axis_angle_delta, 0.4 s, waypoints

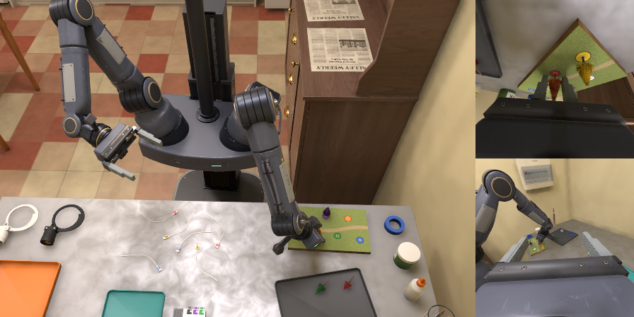R 398 -78 1133, 39 92 -7, 92 -39 -7, 110. L 417 412 837, -32 46 -83, -82 -57 -1, 27. Camera 1019 265 1962, -61 -9 -79, -12 99 -3

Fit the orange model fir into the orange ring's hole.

right position: 0.0 0.0 0.0
left position: -0.1 0.3 2.2; rotation: -0.86 0.51 -0.01 0.7; gripper: 0.0
